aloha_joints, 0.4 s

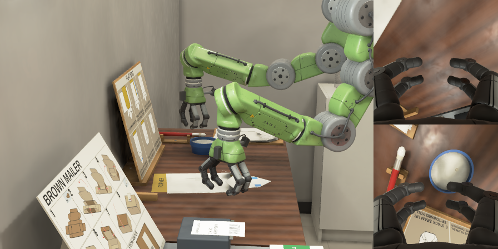R joints 7 6 51 49 51 -135 -77, 557 -255 82, -1 0 -100, -51 86 1, 36, tips 19 -26 131, 18 26 131, -18 26 131, -18 -26 131. L joints 21 -10 28 98 122 150 64, 423 309 51, 6 -5 -100, -81 58 -8, 44, tips 19 30 130, 18 -30 130, -18 -30 131, -18 30 130. Torso joints 729. Base. Camera 359 1881 617, 10 -97 -24, -99 -10 0
[0.359, -0.167, 0.483, 1.708, 2.133, 2.618, 1.108, 0.35, 0.019, 0.030, 0.130, 0.018, -0.030, 0.130, -0.018, -0.030, 0.131, -0.018, 0.030, 0.130, 0.121, 0.102, 0.886, 0.860, 0.882, -2.355, -1.351, 0.28, 0.019, -0.026, 0.131, 0.018, 0.026, 0.131, -0.018, 0.026, 0.131, -0.018, -0.026, 0.131, 0.729, 0.000, 0.000, 0.000]

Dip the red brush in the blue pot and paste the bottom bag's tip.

[0.359, -0.168, 0.484, 1.708, 2.132, 2.618, 1.108, 0.35, 0.019, 0.030, 0.130, 0.018, -0.029, 0.131, -0.018, -0.030, 0.130, -0.018, 0.030, 0.131, 0.214, 0.330, 0.734, 0.707, 0.781, -2.206, -1.249, 0.29, 0.019, -0.026, 0.131, 0.018, 0.026, 0.131, -0.018, 0.026, 0.131, -0.018, -0.026, 0.131, 0.729, 0.000, 0.000, 0.000]
